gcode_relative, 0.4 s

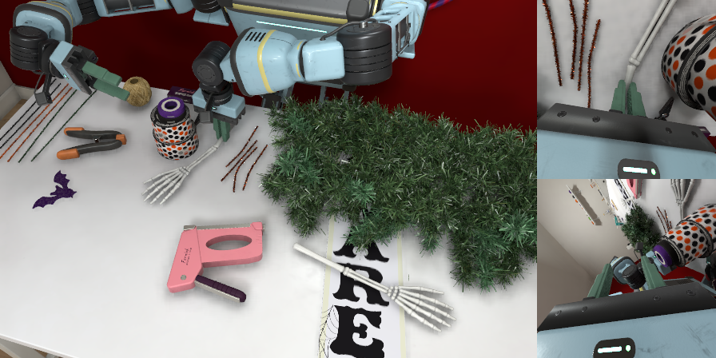R 493 -282 205, 11 97 -20, -36 -15 -92, 50. L 388 -114 13, 0 0 -100, -17 -99 0, 6. Camera 1084 197 762, -61 -17 -77, -27 96 0

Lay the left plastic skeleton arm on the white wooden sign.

T2 G91 G1 X12.6 Y6.1 Z41.0 A0.0 B0.1 C0.5 S0.0
